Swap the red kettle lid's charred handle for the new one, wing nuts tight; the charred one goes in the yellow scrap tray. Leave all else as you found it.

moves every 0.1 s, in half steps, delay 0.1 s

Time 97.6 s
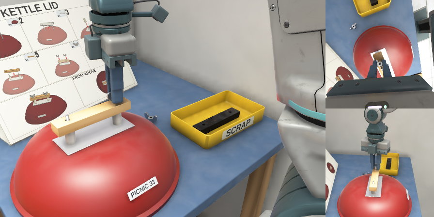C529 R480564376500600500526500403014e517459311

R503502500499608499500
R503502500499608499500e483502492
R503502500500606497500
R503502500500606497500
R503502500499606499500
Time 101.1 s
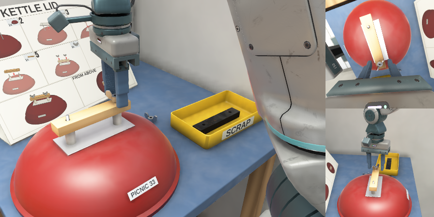C529 R480564376500600500432500573046e506462304

R500500500500392500500
R500500500499392501500
R500500500499392501500e516498509
R499500501499392501500
R500500500500390500500
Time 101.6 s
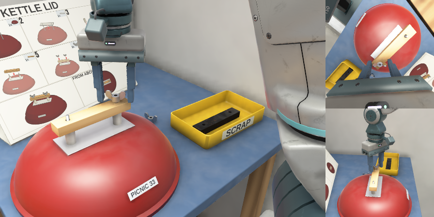C529 R480564376500600500402500481046e511461307

R501498501501392501500
R500500500499392501500
R500500500499392501500
R500500500500392500500
R500500500501392501500
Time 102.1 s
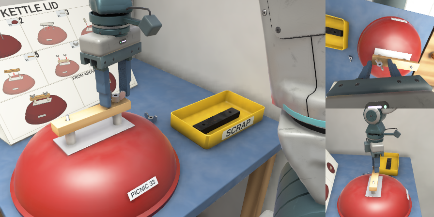C529 R480564376500600500465500406046e516460310

R500500500499390501500
R500500500499390501500
R500500500501392501500
R500500500501392501500e503498503
R500500500500392500500
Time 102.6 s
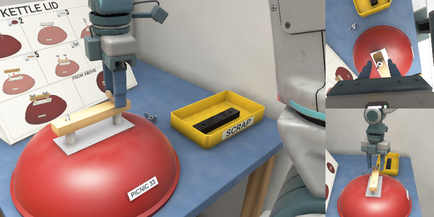C529 R480564376500600500561500421046e518459312

R500500500499392501500
R500500500499392501500
R500498500500390500500
R500500500501390501500
R500500500500404503460
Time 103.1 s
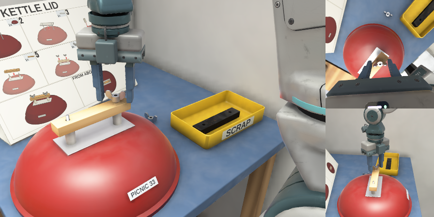C529 R480564376500600500599500511046e520459313

R500500500499466501460
R500500500500534500463
R500500500501582499500
R500500500500604497500
R500500500499612499500
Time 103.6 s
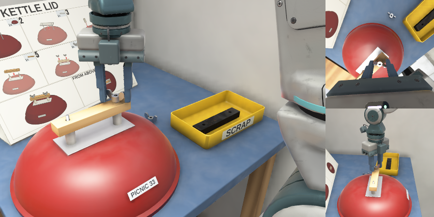C529 R480564376500600500598500480035e520459313

R500500500500612500500e487502491
R500500500500612497500
R500500500500612497500
R500500500500612497500
R500500500500612500500
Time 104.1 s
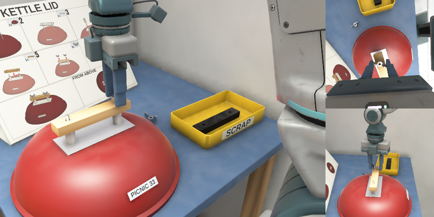C529 R480564376500600500531500405035e517459311

R500500500500610500500
R500500500499610499500
R500500500500612497500
R500500500501612499500e484502488
R500500500501612499500
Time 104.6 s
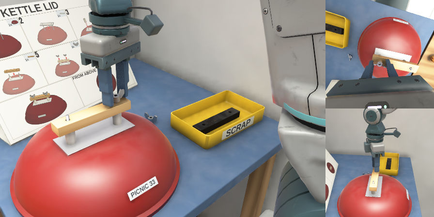C529 R480564376500600500434500425035e514460309

R500500500501612499500
R500500500500612500500
R500500500500612500500
R500500500499612499500e475506485
R500500500499612499500
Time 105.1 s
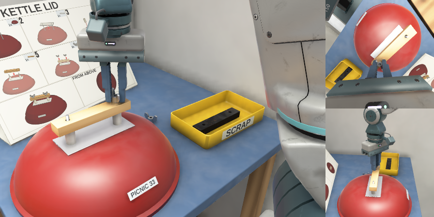C529 R480564376500600500402500520014e509461306

R500500500501612499500
R500500500501612499500
R500500500500612497500
R500500500500610497500e461514480
R500500500501610499500
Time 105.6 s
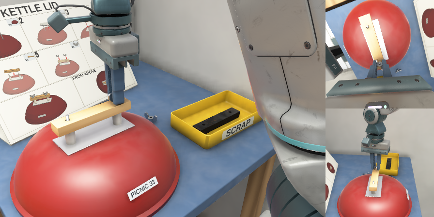C529 R480564376500600500467500595014e502463302

R500500500501612499500
R500500500500612500500e449526475
R500500500501612499500
R501500501500612497500
R501500501499604499500
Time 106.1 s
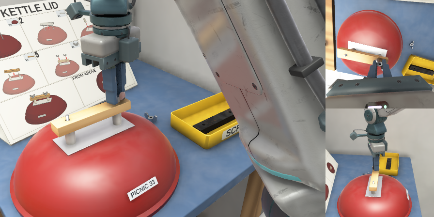C529 R480564376500600500566500576014e488470296

R500500503500564500500
R501500501501524499500
hold
hold
R501500501500454500532
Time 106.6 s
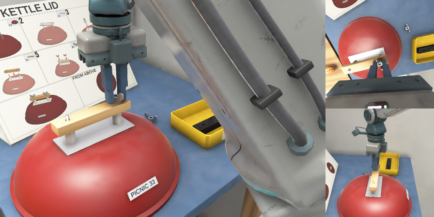C529 R480564376500600500585500553014e484473294

R501500501500408500500
R501500501499390501500
R499500499499390501500
R500500500501390501500
R499500499501390501500
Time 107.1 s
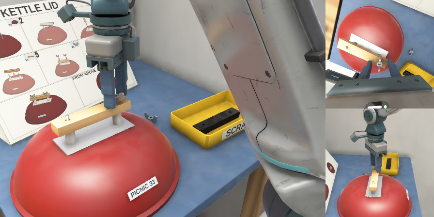C529 R480565376500600500506500600046e497465300

R499498499499390501500
R500498500499390501500
R500500500499390501500
R500500500499392501500
R500500500500392500500
